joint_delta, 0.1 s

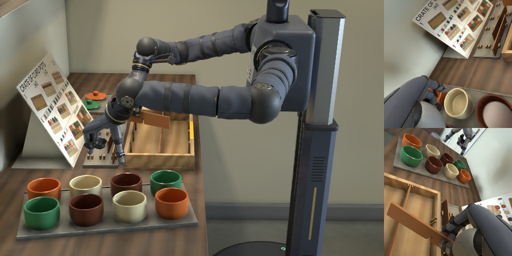R joints 70 22 -68 101 68 -71 8, 499 52 126, 0 0 -100, 41 91 0, 0, tips 15 38 124, 24 52 126, 6 53 125, -10 43 56, -22 42 51. L joints 87 78 -85 86 107 -60 -31, 543 453 152, 0 0 -100, -83 56 0, 66, tips 15 9 124, 15 -102 125, 7 -43 74, -10 -40 66, -21 -39 60. Torso joints 657. Base. Camera 327 1789 762, -1 -93 -37, -100 0 2

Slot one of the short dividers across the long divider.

R505469486486541509430501t502513495i498494498m499494497r500500500l501499500 L499500499500501502499499t500500500i500500500m499500499l500500499 T501 B500500500
